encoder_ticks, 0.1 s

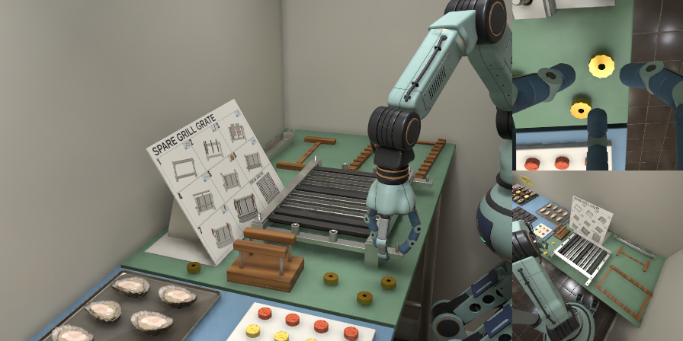R joints -52 32 84 -9 58 -74, 330 438 86, -1 -1 -100, -66 76 0, 41, tips 0 -29 146, 25 14 147, -25 14 146. Torso joints 230. Base. Camera 424 1450 664, 15 -91 -38, -99 -15 -4
1455,2416,3009,1947,2710,1201,41,0,-29,146,25,14,147,-25,14,146,230,0,0,2048

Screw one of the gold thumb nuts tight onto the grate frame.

1453,2448,3000,1946,2684,1205,41,0,-29,146,25,14,147,-25,14,146,230,0,0,2048
